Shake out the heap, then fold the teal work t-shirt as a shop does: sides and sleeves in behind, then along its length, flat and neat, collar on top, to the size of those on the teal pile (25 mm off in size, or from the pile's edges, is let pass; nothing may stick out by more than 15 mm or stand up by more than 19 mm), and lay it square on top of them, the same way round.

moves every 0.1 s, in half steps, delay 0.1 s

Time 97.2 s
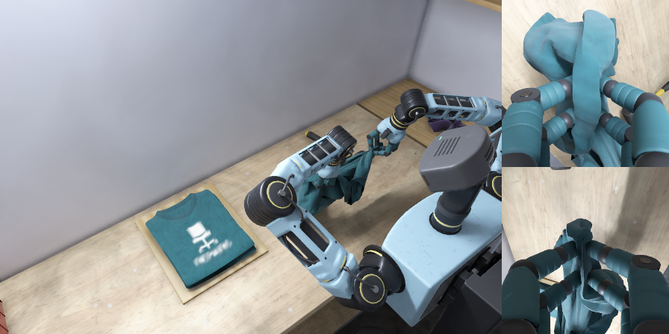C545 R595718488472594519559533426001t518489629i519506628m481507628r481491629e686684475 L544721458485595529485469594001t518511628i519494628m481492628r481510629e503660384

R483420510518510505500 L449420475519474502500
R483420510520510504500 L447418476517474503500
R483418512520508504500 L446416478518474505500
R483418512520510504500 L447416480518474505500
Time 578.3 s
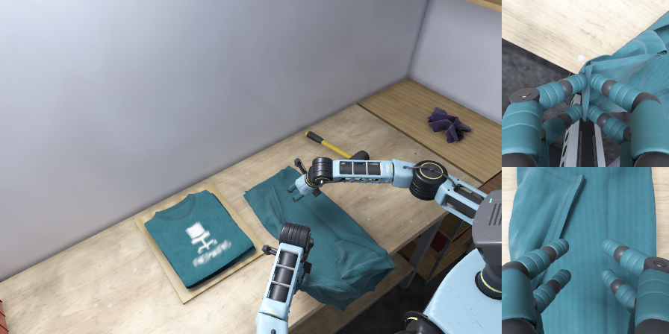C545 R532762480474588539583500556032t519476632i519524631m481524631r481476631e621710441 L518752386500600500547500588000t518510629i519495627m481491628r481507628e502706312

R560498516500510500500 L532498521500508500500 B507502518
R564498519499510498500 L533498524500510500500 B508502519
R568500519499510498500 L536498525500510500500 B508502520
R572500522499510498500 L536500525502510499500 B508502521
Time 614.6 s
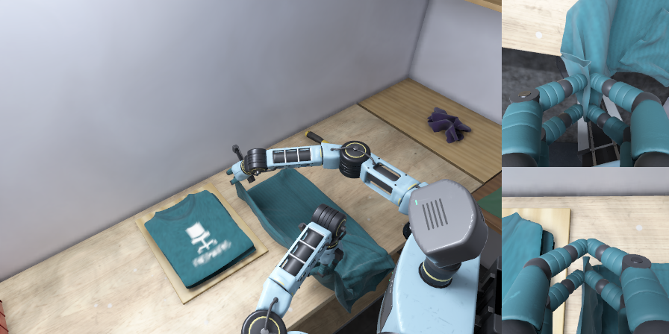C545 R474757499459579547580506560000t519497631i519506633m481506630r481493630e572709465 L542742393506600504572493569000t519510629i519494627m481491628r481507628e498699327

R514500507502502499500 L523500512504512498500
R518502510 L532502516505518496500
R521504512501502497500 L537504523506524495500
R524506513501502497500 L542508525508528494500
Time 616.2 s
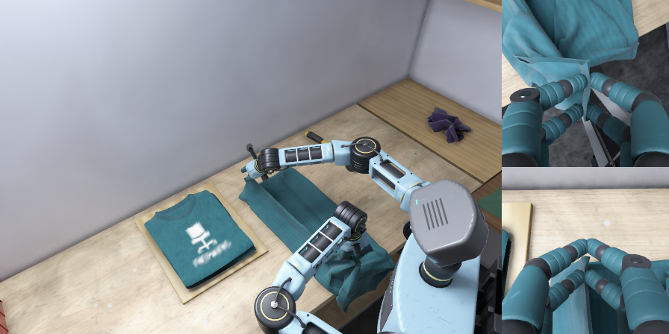C545 R487765509464579550582501557000t519497631i519506633m481506630r481493630e582711472 L568752410523596516596475513000t519510629i519494627m481491628r481507628e505709344

R520522511 L537536523515528493500
R520522511502502499500 L536536521515526495500
R520522511502502499500 L535536519515526495500
R518522510 L533538518514524496500
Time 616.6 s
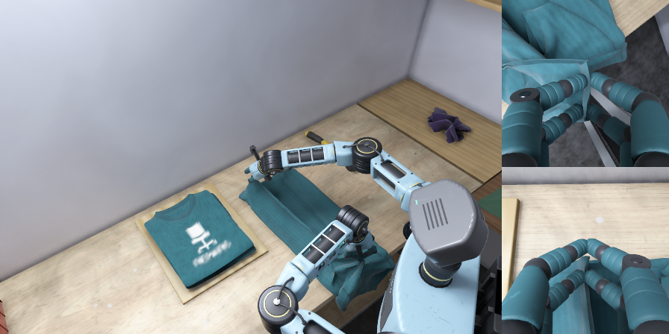C545 R491769512465579551583500556000t519497631i519506633m481506630r481493630e584713473 L574758415529594519596471496000t519510629i519495627m481491628r481507628e507714347

R515522509 L530538517514522496500
R514522507 L527540516513518499500
R514520507 L525540517513518499500r500473483
R513520505 L525540515511516499500
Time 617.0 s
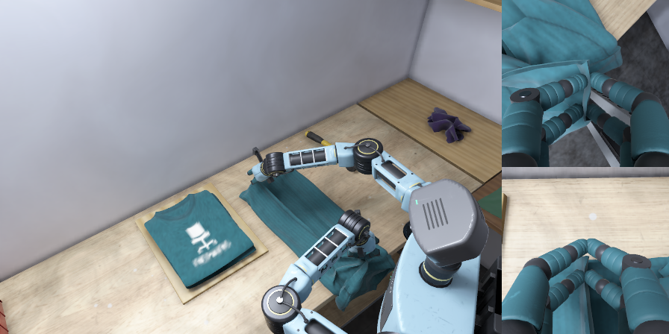C545 R493773514466579551583500555000t519497631i519506633m481506630r481493630e586714473 L579765418533592522594470482000t519510629i519495627m481492628r481507628e509718349

R511520506 L523538512511516499500
R508518503 L518534510508514498500
R507514501 L514528507508512498500
R506508499 L509520505
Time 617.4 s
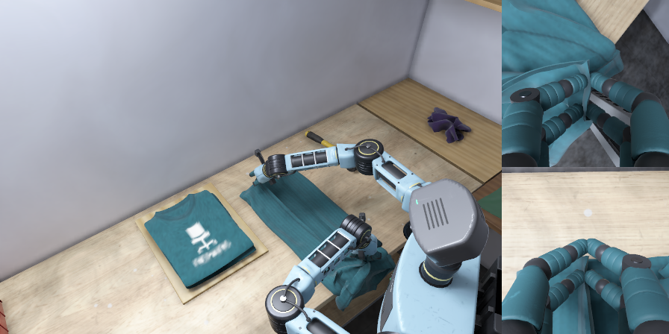C545 R494777515466579551583500556000t519497631i519506633m481506630r481493630e587716474 L583771421536590523591471472000t519510629i519495627m481491628r481507628e511722351

L505514502504504500500
R504500498
hold
hold
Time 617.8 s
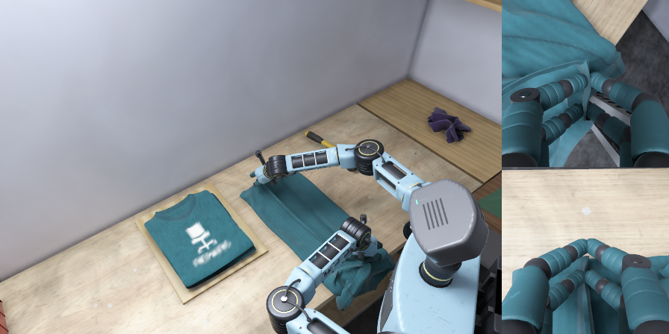C545 R495778515466579551583500556000t519497631i519506633m481506630r481493630e587716474 L584774422537590524591471469000t519510629i519495627m481491628r481507628e512724351

R501498497
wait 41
R501500497 L502502499
L502504499499502503500
R504504498 L503512501497502503500
R504508498 L502516504496502506500
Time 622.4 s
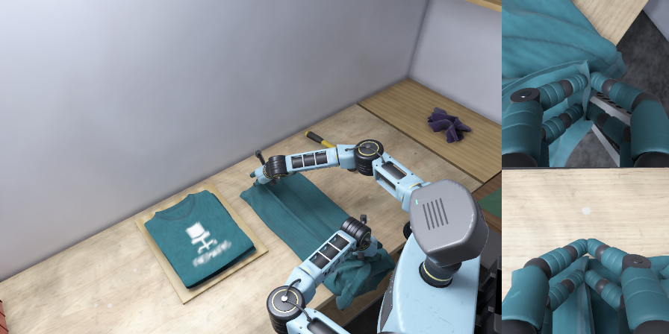C545 R495778515466579551583500555000t519497631i519506633m481506630r481493630e587716474 L584774422536590524591472468000t519510629i519495627m481491628r481507628e512724351

R504512500 L503520505496502506500
R504512500 L502522508497502508500
R504512500 L501522506499504507500
R505510497 L501522506499504507500
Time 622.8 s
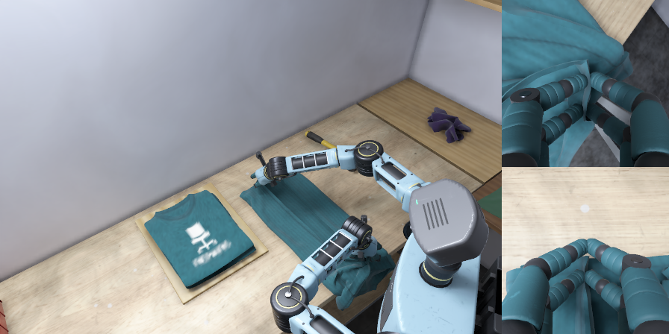C545 R495780516466579551583500555000t519497631i519506633m481506630r481493630e587717474 L584778423533592521591474468000t520510629i519495627m481491628r481507628e514724354

R506510499 L503522505497504508500
R504510500 L501522506497502508500
R504508500 L503518505
R502506499 L501514502500500504500
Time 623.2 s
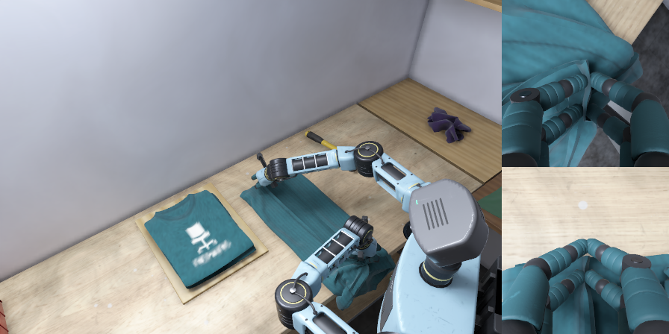C545 R496782516466579551583500555000t519497631i519506633m481506630r481493630e587718474 L584782425530593519592478467000t520510629i519495627m481491628r481507628e517724356

L500506500499500503500
L501502497
Lm500527483
hold
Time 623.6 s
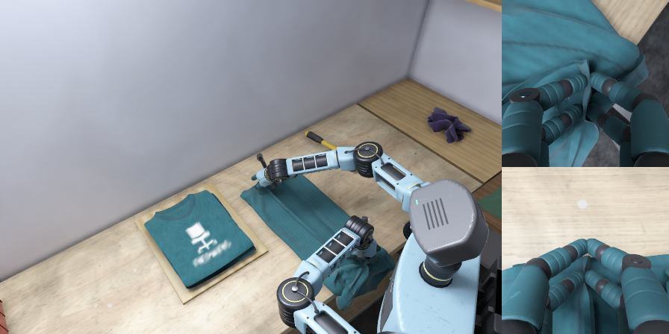C545 R496783516466579551583500555000t519497631i519506633m481506630r481493630e587718474 L584783425528594519592479467000t520510629i519495627m481491628r481507628e518724357

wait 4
Rt500521486i500466476m500474482r500528481
R503498497t500510493i500481488m500485492r500517491
Rt500498499i500498497m500499500r500503499
Rt500494500i500503499m500503502r500498501
Rm500503501
Rt500498500m500502501
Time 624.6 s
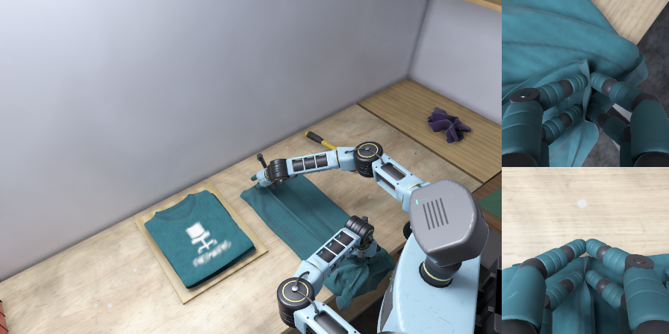C545 R496783516466579551583500555000t519493631i519507631m481508630r481491631e587718474 L584783425528594519592479467000t520510629i519495627m481491628r481507628e518724357

Rt500498500i500503499m500504500r500498500 Lt499482490i500522487m500525485r500475484
Ri500502500m500502500r500499500 Lt499483492i500520489m500524487r500477486
Rt500496500i500504500m500504500r500496500 Lt499488495i500514493m500517492r500483491
R504498498t500498500i500502500m500501500r500499500 L504500498t499491496i500509496m500513494r500488494
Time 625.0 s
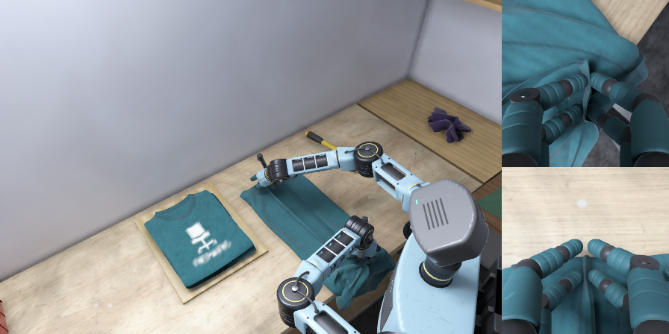C545 R496783516466579551583500555004t519490631i519510631m481511631r481490631e587718474 L584783425528594519592479467000t519510629i519494627m481492628r481507628e518724357

Rt500495500i500505500m500504500r500495500 Lt499493497i500507497m500510496r500490495
R504498500t500499500i500502500m500501500r500499500 L505500497t499498499i500501500m500503499r500497499
R504496500t500495500i500505500m500505500r500495500 Lt500506501i500490503m500493502r500508502
R506496499t500499500i500501500m500501500r500498500 L505498496t500506502i500490504m500493503
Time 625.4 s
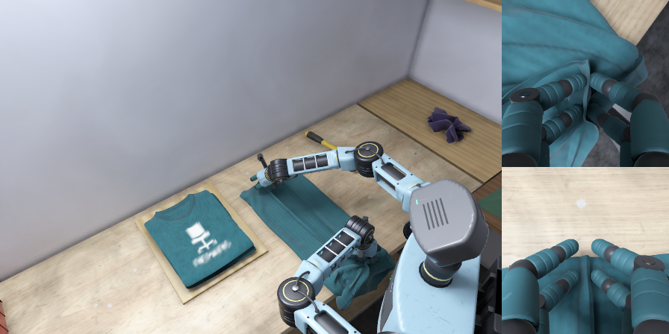C545 R497783516466579551583500556012t519486631i519514631m481514631r481486631e588718474 L584783425528594519592479467001t519510629i519493628m481491629r481508629e518725357

R506496499t500495500i500504500m500505500r500495500 L505498496t500510502i500486503m500487503r500513502
R507496501t500499500i500501500m500501500r500498500 L506498495t500504501i500494502m500494502r500506502
R510492502t500497500i500504500m500503500r500497500 L509496496t500504500i500495500m500494500r500506500
R513488505t500499500i500502500r500499500 L513492494t500501500i500499500m500499500r500501500
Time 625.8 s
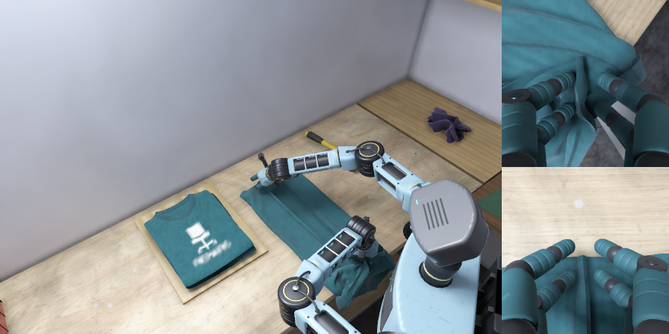C545 R498783517466579551583500555018t519482631i519517631m481517631r481483631e589718474 L585783425528594519592479467021t519519631i519482631m481482631r481519631e519724357

R513484505t500498500i500503500m500503500r500498500 L513488494t500502500i500497500m500498500r500502500
R513482505i500501500m500501500 L510484493i500499500m500499500
R512476503t500498500i500502500m500502500r500498500 L504478494t500502500i500498500m500498500r500502500
R511470499t500499500i500501500m500501500 L499468494t500501500i500499500m500499500r500501500
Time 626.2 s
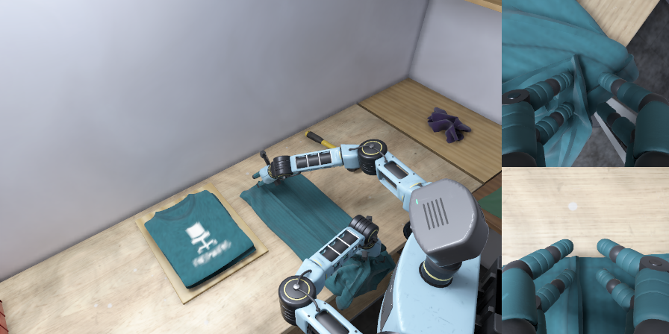C545 R500781518466579551583500555023t519481631i519519631m481519631r481481631e591717475 L587781424528594519592479467024t519520631i519480631m481480631r481520631e519724358

R510464498t500498500i500502500m500502500r500498500 L493460494t500501500i500499500m500499500r500501500
R512460497t500499500i500501500 L490452493i500499500m500499500r500501500
R513458494t500498500i500502500m500502500r500498500 L486454493500498500500t500501500i500499500
R515462493499500498500t500499500i500501500 L485458491500494500500
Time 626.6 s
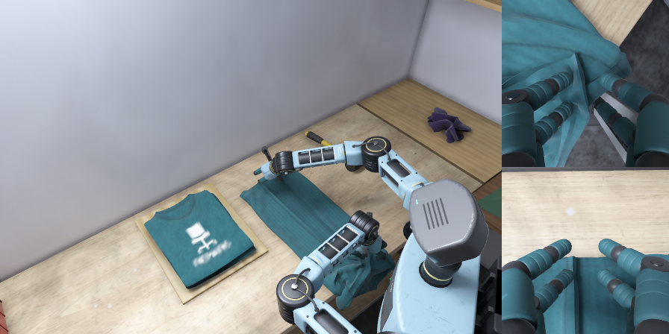C545 R501775518466579551583500556026t519479631i519521631m481521631r481479631e593715476 L585775424528594519592479467027t519522631i519479631m481479631r481521631e518721357

R517468494t500499500i500501500 L481466491496488502500i500499500m500499500r500501500
R520472495497500497500i500501500 L475470489493482503500
R525474497494500496500m500501500r500499500 L467474491490476502500t500501500i500499500
R528476498493500494500t500499500 L462474489488474503500m500499500
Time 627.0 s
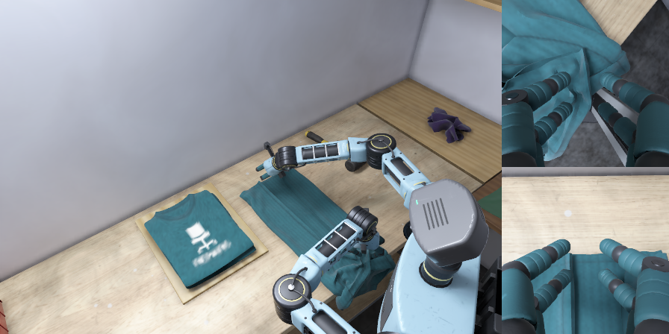C545 R504770518466580550583500556028t519478631i519522631m481522631r481478631e597713477 L582769422526595519594479474028t519522631i519478631m481478631r481522631e516718356

R533476500493500494500i500501500 L455476488488472503500r500501500
R536476501494500496500 L448478487488472503500i500499500
R540478501494500496500 L440480488488472503500
R542480501494500496500m500501500r500499500 L432480487488472503500m500499500
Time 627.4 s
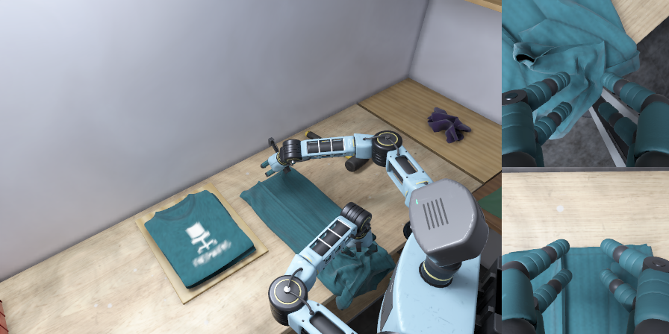C545 R509766518468582547583500556030t519477631i519523631m481523631r481477631e601711479 L574765421522596516597479491030t519523631i519477631m481477631r481523631e513715354

R545482502493500494500t500499500i500501500 L428484487488472503500t500501500r500501500
R547484502 L423486485489472505500
R547486502496500495500 L425488486489474505500i500499500
R546490503496500495500 L428490487491476504500
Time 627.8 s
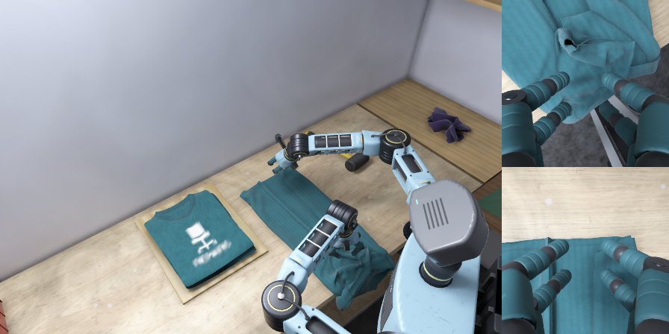C545 R517764518470584544583500556032t519476631i519524631m481524631r481476632e607710480 L561763419518597513598481508031t519524631i519477631m481476631r481524631e509713349

R541492503496500495500 L438494489492480502500
R534496502 L447498489494484501500
R524496500497500497500 L461498492495488503500
R517498499 L472498493
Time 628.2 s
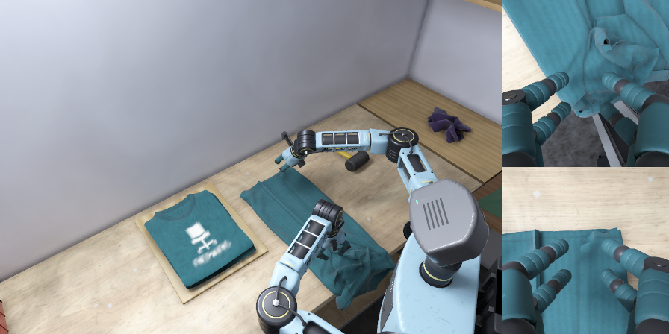C545 R523763519472586543583499556032t519476631i519524631m481524631r481476632e613710480 L551762418516598511596482520032t519524631i519476631m481476631r481524631e506712345

R511498499 L484498494
R508498498 L494500496498498501500
hold
hold
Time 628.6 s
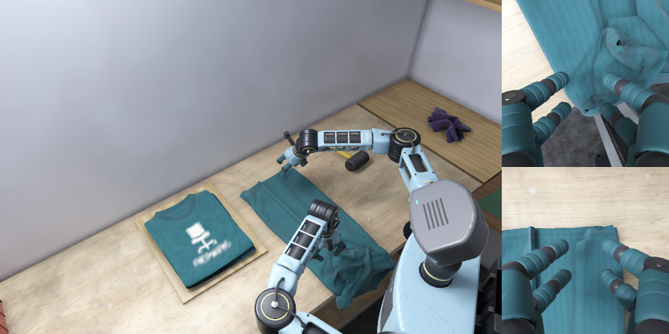C545 R525763519472587542583499556032t519476631i519524631m481524631r481476632e615710480 L548762418514598510596484523032t519524631i519476631m481476631r481524631e505711344

hold
R500498496 L500498496
R497498495e493494499 B500500499
R492498493e488494499 L497498495 B500500498
R489498490500498500500e488494499 L496500491500498500500 B500499496
R483498486 L492500488 B500499493
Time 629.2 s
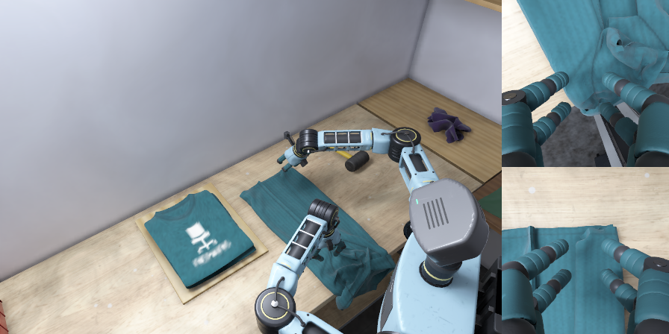C545 R525763519473587542583499556032t519476631i519524631m481524631r481476632e615709480 L548762418514599509596484523032t519524631i519476631m481476631r481524631e505711344

R479498483500496500500 L492498486500496500500 B500499491
R473498479500494500500 L491498484500494500500 B501498490
R468496477500494500500 L487498482502494499500 B501498489
R462498475500494500500 L485500481500494500500 B500498487
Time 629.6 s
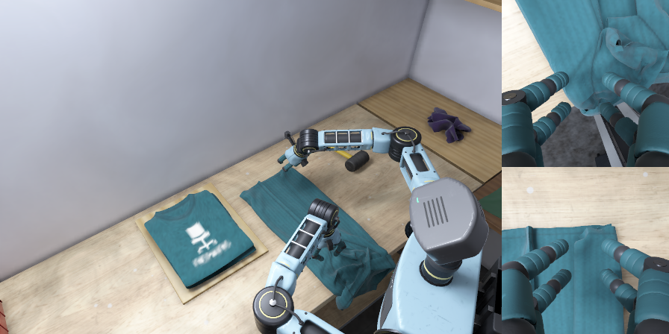C545 R526763519473587542583499555032t519476631i519524631m481524631r481476632e615709480 L548762418514599509596484522032t519524631i519476631m481476631r481524631e503711345

R458498471501494502500 L483500477500494500500 B500498486
R456496465501492502500 L484498474501492502500 B500497484
R451498465501490502500 L481498473501490502500 B501497483
R446498463500490500500 L479500472500490500500 B501497481
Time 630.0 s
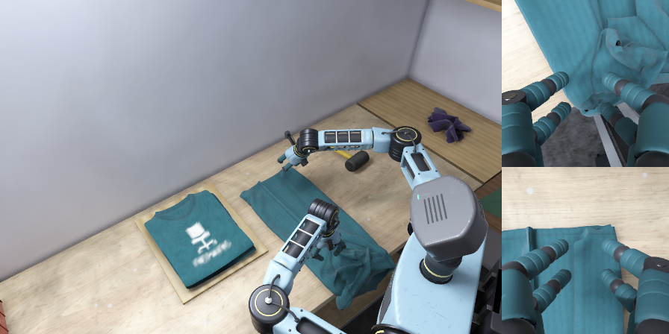C545 R526763520473587542584499555032t519476631i519524631m481524631r481476632e616709480 L548762418515598510596484522032t519524631i519476631m481476631r481524631e501711347

R440498461500490500500 L475500470500490500500 B501497480
R437498459500490500500 L473500466500490500500 B500497479
R436498457500488500500 L473498466500490500500 B500496478
R434498453501488502500 L474498463500490500500 B500496477
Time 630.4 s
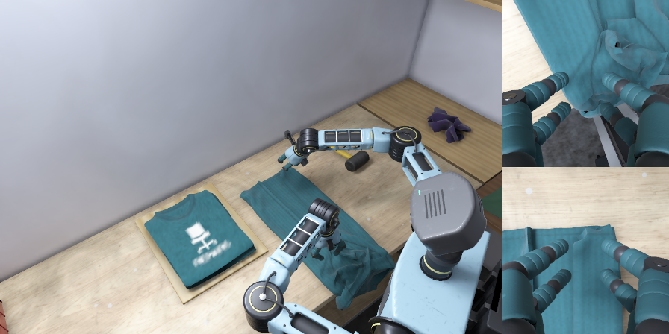C545 R526763520473587542584499555032t519476631i519524631m481524631r481476632e615709480 L548762418514598510596484522032t519524631i519476631m481476631r481524631e498711348

R433498454501488502500 L473498464498488501500 B501496477
R429498451501488502500 L471500465498488501500 B501496476
R427498450500488500500e438496484 L470500463498488501500 B501496475
R427498450500486500500e435494484 L469500461499488498500 B500496475
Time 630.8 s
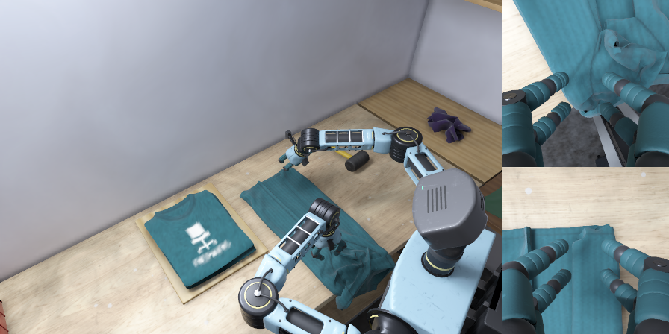C545 R526763520473587542584500555032t519476631i519524631m481524631r481476632e616709480 L548762418514598510596484522032t519524631i519476631m481476631r481524631e495711351

R426496448500486500500 L471500461500488500500 B500496475
R426496448501486502500 L470500459500486500500 B501496475
R426496448501488502500 L471498461500486500500 B501496475
R425500451501488502500 L467500462498488501500 B501496475
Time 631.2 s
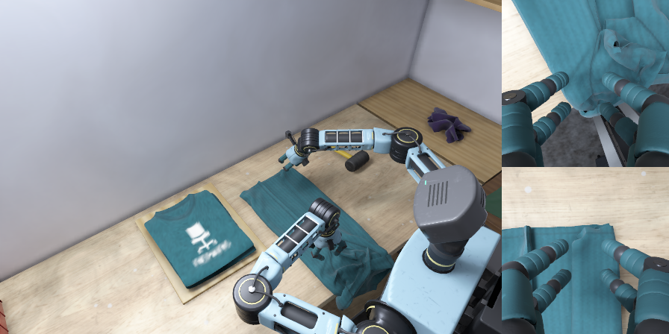C545 R526763520473587542583499555032t519476631i519524631m481524631r481476632e615709478 L549762418514598510596484522032t519524631i519476631m481476631r481524631e492711354

R427500450500488500500 L470500463498488501500 B500496475
R429498451500488500500 L472500462498488501500 B500496476
R431498450500488500500 L473498464500488500500 B501496476
R432498452501488502500 L473498464500488500500 B501497477
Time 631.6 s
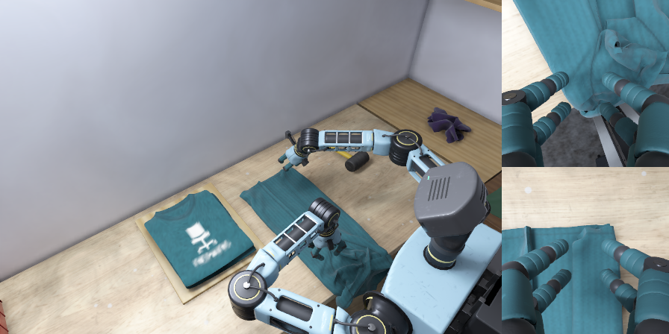C545 R526763520473587542584499555032t519476631i519524631m481524631r481476632e615709476 L548762418514598510596484522032t519524631i519476631m481476631r481524631e489711356

R432500457501488502500 L472500467500488500500 B501497478
R434498458501488502500 L473500466500488500500 B500497479
R439496458500488500500 L476500467500490500500 B500496480
R444498460500490500500 L480498470498492501500 B500497481
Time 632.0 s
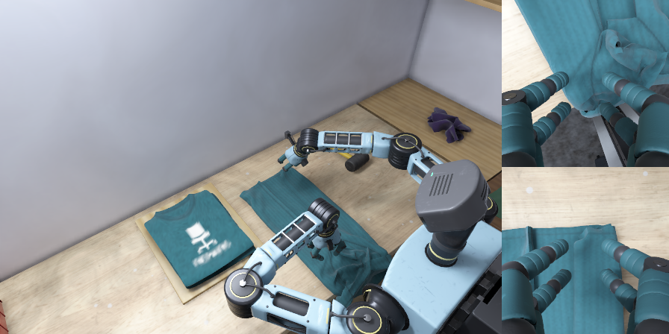C545 R526763520473587542583500555032t519476631i519524631m481524631r481476632e613710473 L548762418514598510596484523032t519524631i519476631m481476631r481524631e487711357

R448498462501490502500 L479498474498492501500 B501497482
R451500465501492502500 L480500476498492501500 B501497483
R455500468501492502500 L481500478500492500500 B501497485
R461498472500492500500 L486500478500492500500 B500498486
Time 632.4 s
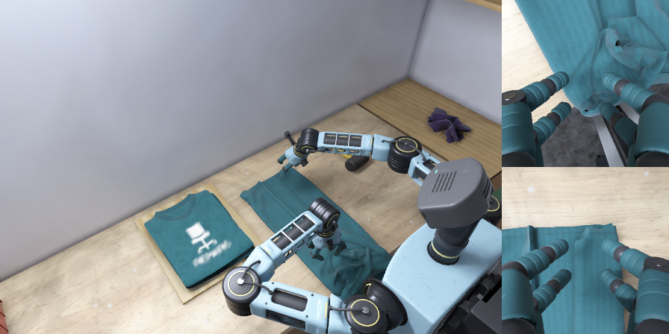C545 R525763520473587542583500555032t519476631i519524631m481524631r481476632e612711469 L548762418514598510596484522032t519524631i519476631m481476631r481524631e486711359

R466498474 L486498480500494500500 B500498488
R469498477500494500500 L487498482500494500500 B500499490
R476498480 L489498485 B500499492
R480498485501496502500 L491500489500496500500 B500499493
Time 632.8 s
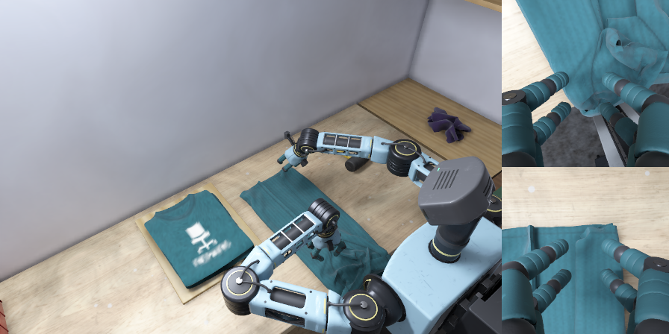C545 R525763519473587541583500555032t519476631i519524631m481524631r481476632e611711466 L548762417514598510596484523032t519524631i519476631m481476631r481524631e485712359

R485498487 L496500491 B500499494
R492498493 L499500494
R497498495500498500500
R504498494 L504498494 B502500500
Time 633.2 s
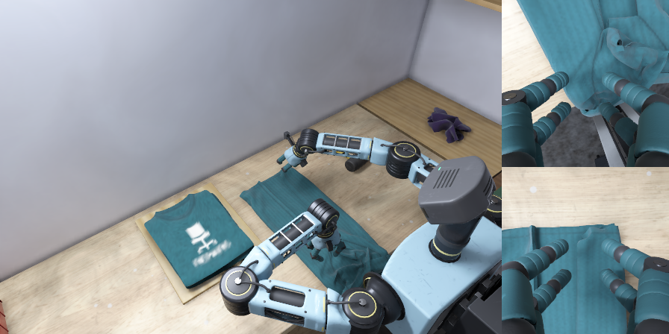C545 R525763519472587541583500555032t519476631i519524631m481524631r481476632e610711465 L548762417514598510596484523032t519524631i519476631m481476631r481524631e485712359

R511498491 L507498490 B505500500
R516500486 L511498486 B508500500
R518500481 L516500482 B511500500
R520500476 L520500477 B513500500
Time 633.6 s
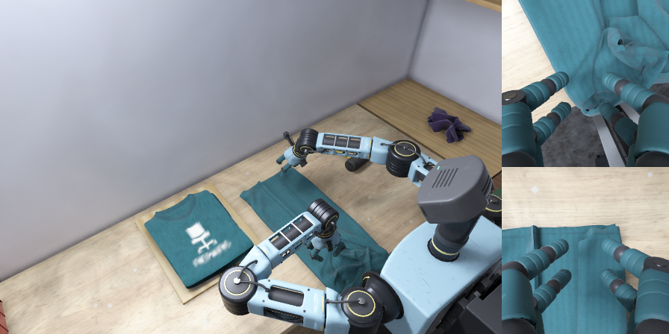C545 R524763519472587541583500556032t519476631i519524631m481524631r481476632e611711467 L547762417514598510596484523032t519524631i519476631m481476631r481524631e484712360

R521498473500500500500 L521500475 B513500500
R521498473 L521500473 B512500500
R520496476 L517498475 B511500500
R517498479 L515498480 B508500500
